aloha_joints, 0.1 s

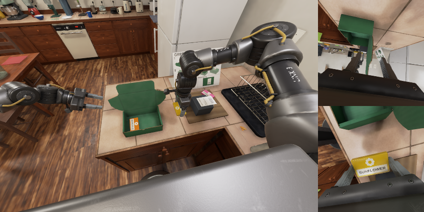R joints 101 30 -113 114 -70 2 84, 475 -214 131, 0 0 -100, 100 -3 0, 94. L joints 86 55 -102 92 -31 38 51, 560 226 191, 5 -85 -53, 100 1 7, 56. Torso joints 868. Head -12 52. Camera 124 -15 643, 60 -13 -79, -21 -98 0
[1.502, 0.953, -1.773, 1.607, -0.536, 0.668, 0.891, 0.51, 1.767, 0.525, -1.974, 1.986, -1.227, 0.034, 1.462, 0.85, 0.868, -0.208, 0.909]

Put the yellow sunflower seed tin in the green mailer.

[1.503, 0.954, -1.773, 1.606, -0.536, 0.670, 0.891, 0.51, 1.747, 0.361, -1.940, 1.937, -1.228, 0.046, 1.559, 0.73, 0.868, -0.207, 0.909]
